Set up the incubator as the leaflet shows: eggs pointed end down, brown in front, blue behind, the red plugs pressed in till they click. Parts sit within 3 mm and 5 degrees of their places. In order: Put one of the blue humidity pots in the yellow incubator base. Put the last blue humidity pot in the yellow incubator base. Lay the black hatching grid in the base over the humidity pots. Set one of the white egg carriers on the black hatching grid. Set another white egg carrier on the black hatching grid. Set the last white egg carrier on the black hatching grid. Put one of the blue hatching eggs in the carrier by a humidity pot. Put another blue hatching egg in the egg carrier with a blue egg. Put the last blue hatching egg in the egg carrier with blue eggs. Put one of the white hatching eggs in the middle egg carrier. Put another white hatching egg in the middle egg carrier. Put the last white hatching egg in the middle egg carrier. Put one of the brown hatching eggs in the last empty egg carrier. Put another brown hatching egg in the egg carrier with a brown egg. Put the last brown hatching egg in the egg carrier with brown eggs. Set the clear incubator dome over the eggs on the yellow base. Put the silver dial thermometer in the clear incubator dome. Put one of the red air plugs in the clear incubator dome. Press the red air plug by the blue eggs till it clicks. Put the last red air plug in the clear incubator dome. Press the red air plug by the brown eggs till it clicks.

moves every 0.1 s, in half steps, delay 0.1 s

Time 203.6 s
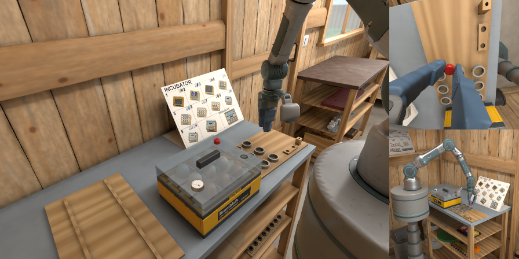C529 R568621458499600500527500404019e577475410

R445464394
R445464396
R445464396496498502500
R445464396
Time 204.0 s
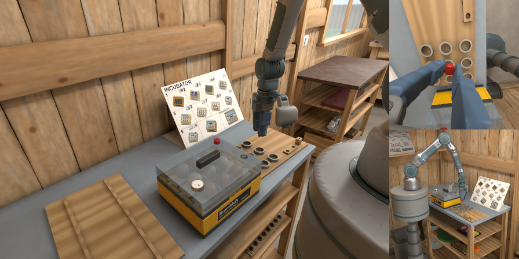C529 R557614438499600500527500404019e569464399

R445464394
R445464396
R445464396498500502500
R447466398
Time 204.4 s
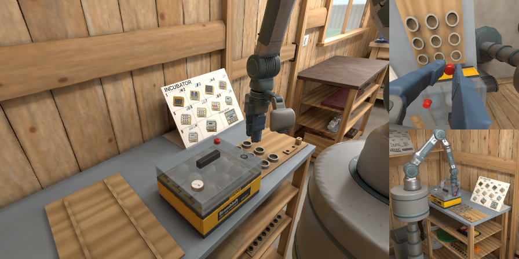C529 R546608417499600499527499404019e561454387

R450478406
R457494421498500502500
R473512450
R488520475
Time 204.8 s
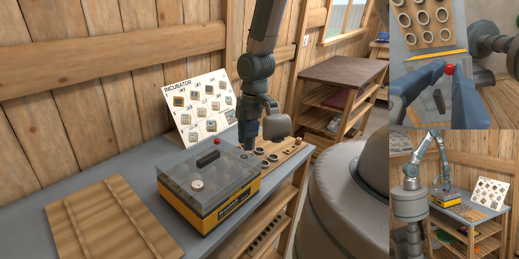C529 R535603398498600499527499404019e555449375

R498516494
hold
hold
R502498498
